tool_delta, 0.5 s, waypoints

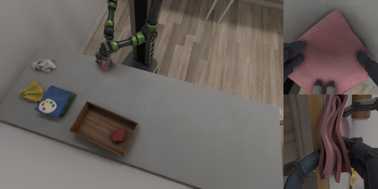R -310 1044 735, -14 31 -94, -4 -95 -31, 7, tips 0 -7 146, 12 17 147, -12 17 148. L -324 1026 657, 0 100 0, -100 0 9, 80, tips 0 49 145, 12 -48 146, -12 -48 146. Base. Camera 1835, 1 94 34, 100 -1 0

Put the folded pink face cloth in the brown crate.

R500500498500500500494t500513494i500488496m500487495 L500500501500500500501t500500500i500500501m500500501 B500500500
